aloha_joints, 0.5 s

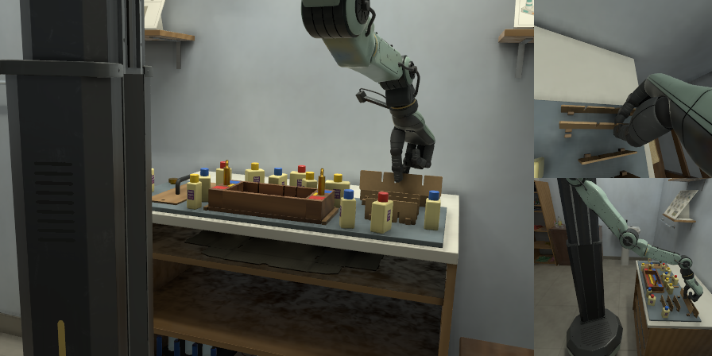R joints -57 37 42 -10 -54 23, 457 572 94, -14 -10 -99, 77 61 -17, 0, tips 19 42 148, 26 59 146, 8 52 89, -13 49 80. Torso joints 832. Base. Camera 113 -706 327, 1 98 -19, 100 0 3
[-0.999, 0.640, 0.740, -0.182, -0.934, 0.404, 0.00, 0.019, 0.042, 0.148, 0.026, 0.059, 0.146, 0.008, 0.052, 0.089, -0.013, 0.049, 0.080, 0.832, 0.000, 0.000, 0.000]

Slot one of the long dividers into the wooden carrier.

[-1.002, 0.554, 1.043, -0.090, -1.136, 0.198, 0.00, 0.020, 0.047, 0.147, 0.026, 0.055, 0.144, 0.008, 0.052, 0.089, -0.014, 0.048, 0.080, 0.832, 0.000, 0.000, -0.001]
